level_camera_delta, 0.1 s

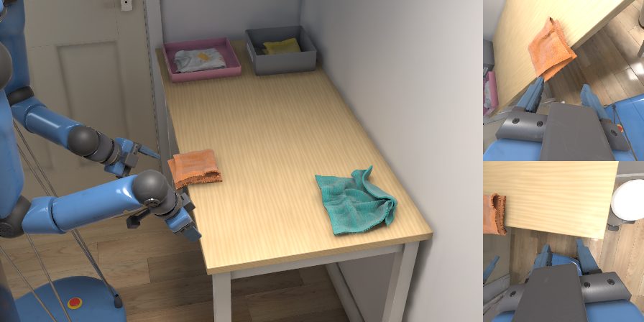R -128 1022 1111, 29 87 40, 49 23 -84, 50. L -257 1043 1364, 62 69 37, -33 66 -68, 74. Base. Camera 1093, 0 60 80, 100 0 0

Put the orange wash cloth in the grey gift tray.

R500500500 L499506500508510496500 B500500500
